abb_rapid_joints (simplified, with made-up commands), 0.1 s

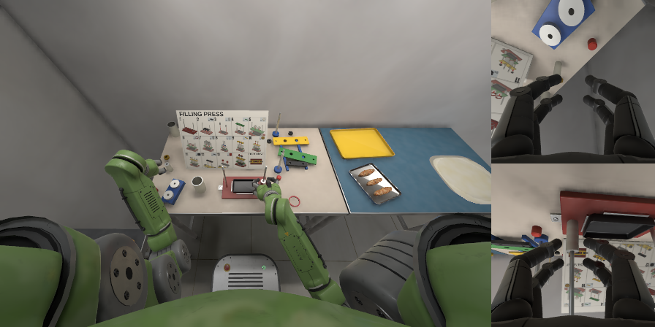R joints -28 -48 45 107 141 71 95, 445 -85 924, 73 6 -68, -10 99 -2, 32, tips 18 -24 146, 18 24 147, -18 24 146, -18 -24 146. L joints 25 -1 12 125 129 132 45, 466 395 994, 45 27 -85, -50 86 0, 35, tips 18 25 147, 18 -26 147, -18 -25 147, -18 25 147. Torso joints 754. Base. Camera 103 0 1589, 56 0 -83, -1 -100 0
T_ROB_R: MoveAbsJ [-28.2,-48.4,44.9,107.2,140.6,71.4,94.8], v10, fine, tool0;
T_ROB_R: g_MoveTo 32.1;
T_ROB_R: Set_thumb [18.3,-24.1,146.4];
T_ROB_R: Set_index [18.4,24.0,146.9];
T_ROB_R: Set_middle [-18.4,23.7,146.4];
T_ROB_R: Set_ring [-18.4,-23.7,146.4];
T_ROB_L: MoveAbsJ [25.5,-1.2,11.9,125.4,129.0,131.8,45.1], v10, fine, tool0;
T_ROB_L: g_MoveTo 35.0;
T_ROB_L: Set_thumb [18.4,25.5,146.8];
T_ROB_L: Set_index [18.4,-25.5,146.6];
T_ROB_L: Set_middle [-18.4,-25.3,146.6];
T_ROB_L: Set_ring [-18.4,25.2,146.6];
Set_torso [754.0];
Set_base [0.0,0.0,0.0];

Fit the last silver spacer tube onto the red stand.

T_ROB_R: MoveAbsJ [-32.5,-54.0,44.3,116.0,136.1,77.6,96.3], v400, fine, tool0;
T_ROB_R: g_MoveTo 31.7;
T_ROB_R: Set_thumb [18.3,-23.9,146.4];
T_ROB_R: Set_middle [-18.4,23.6,146.4];
T_ROB_R: Set_ring [-18.4,-23.6,146.4];
T_ROB_L: MoveAbsJ [21.5,2.1,7.0,120.4,136.1,115.4,58.8], v300, fine, tool0;
T_ROB_L: g_MoveTo 35.2;
T_ROB_L: Set_thumb [18.4,25.5,147.0];
T_ROB_L: Set_index [18.4,-25.8,146.9];
T_ROB_L: Set_middle [-18.4,-25.3,146.9];
T_ROB_L: Set_ring [-18.4,25.7,146.8];
